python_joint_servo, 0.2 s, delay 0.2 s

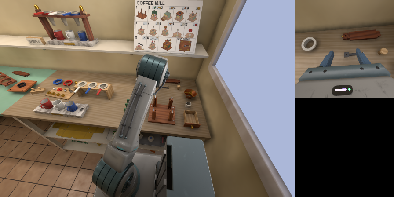R joints 112 43 14 85 3 12 -19, -77 -717 972, 0 -66 -75, -100 0 1, 71. Torso joints 520. Base. Head -83 46. Camera -67 70 1533, 8 -69 -72, -99 -12 0
arm.servo_j([1.962, 0.758, 0.241, 1.484, 0.060, 0.212, -0.335])
arm.gripper.move(0.071)
torso.move(0.520)
base.move(0.000, 0.000, 0.000)
head.move(-1.449, 0.800)

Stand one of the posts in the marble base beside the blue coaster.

arm.servo_j([2.068, 1.002, 0.317, 1.124, 0.035, 0.345, -0.452])
